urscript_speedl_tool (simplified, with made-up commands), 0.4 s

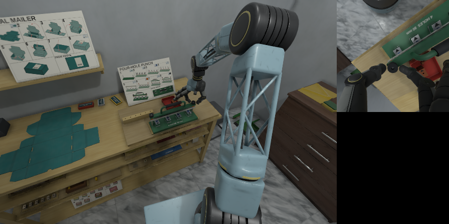R 172 681 778, 0 100 0, -97 0 24, 34, tips 0 -30 176, 30 125 157, 0 27 178, -30 125 157. Camera 1636, 0 71 70, 100 0 0

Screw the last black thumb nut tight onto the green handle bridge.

speedl(in_tool([0.000, 0.000, 0.000, 0.00, 0.00, 0.00]), a=5)
rq_move(215)
set_thumb([0.000, 0.013, 0.000])
set_index([0.000, 0.000, 0.000])
set_middle([0.000, -0.016, 0.000])
set_ring([0.000, 0.000, 0.000])
